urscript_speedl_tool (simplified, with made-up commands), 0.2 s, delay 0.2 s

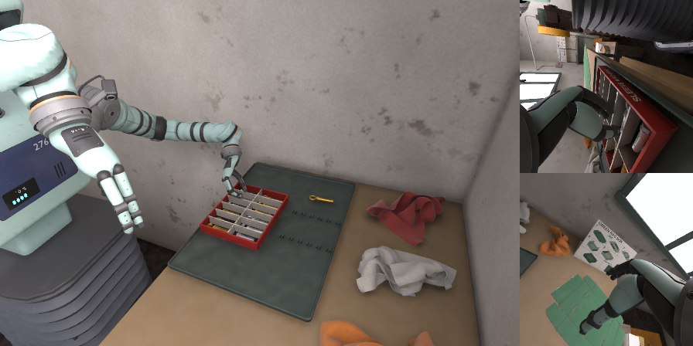R -203 256 316, 0 100 0, 69 0 -73, 81, tips 13 -10 103, 18 89 104, 3 90 105. L -87 591 778, 52 80 -32, 47 5 88, 21, tips 12 -22 105, 19 -54 105, 5 -56 105. Camera 1439, -2 56 83, 100 4 0

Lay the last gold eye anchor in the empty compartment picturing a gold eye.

right: speedl(in_tool([0.000, 0.000, 0.000, 0.00, 0.00, 0.00]), a=5)
right: rq_move(0)
right: set_thumb([0.000, 0.000, 0.000])
right: set_index([0.000, 0.000, 0.000])
right: set_middle([0.000, 0.000, 0.000])
left: speedl(in_tool([-0.024, 0.001, -0.014, -0.07, 0.05, -0.09]), a=5)
left: rq_move(178)
left: set_thumb([0.000, 0.000, 0.000])
left: set_index([0.001, -0.005, 0.001])
left: set_middle([0.000, 0.000, 0.000])
